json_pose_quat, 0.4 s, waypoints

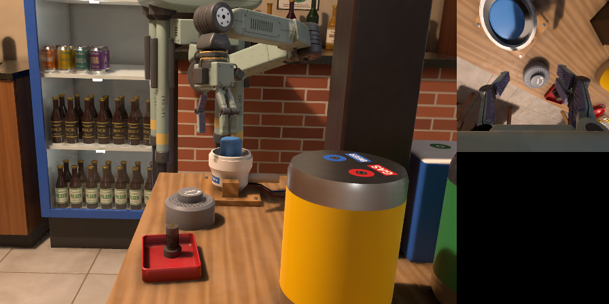R 724 -104 189, 17 -1 -98, 89 42 15, 85. Camera 1733 -359 427, -93 27 -27, 27 96 3
{"arm": {"position": [0.724, -0.104, 0.189], "rotation": [0.077, 0.536, 0.840, 0.042], "gripper": 0.085}}

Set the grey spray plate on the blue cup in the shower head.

{"arm": {"position": [0.753, -0.131, 0.188], "rotation": [0.059, 0.120, 0.991, 0.002]}}
